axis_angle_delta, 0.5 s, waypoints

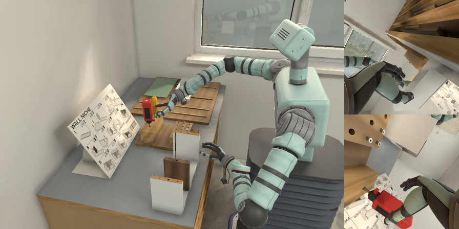R 641 -63 188, 91 25 -34, -27 96 -1, 75, tips 13 -5 105, 20 83 105, 6 83 105. L 384 65 89, 99 -4 14, 4 100 1, 40, tips 13 -13 104, 20 -66 105, 5 -66 105. Base. Camera 254 1094 912, 22 -82 -52, -97 -25 -2

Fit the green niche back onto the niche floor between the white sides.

right position: 0.0 0.0 0.0; gripper: 7.5; thumb: 0.0 0.0 0.0; index: 0.0 0.1 0.0; middle: 0.0 0.0 0.0
left position: -0.5 0.1 0.0; rotation: 0.03 -0.99 -0.11 0.2; gripper: 4.2; thumb: 1.3 -0.4 0.1; index: 0.1 -0.9 0.0; middle: 0.0 -0.4 0.1
base: 0.0 0.0 0.0
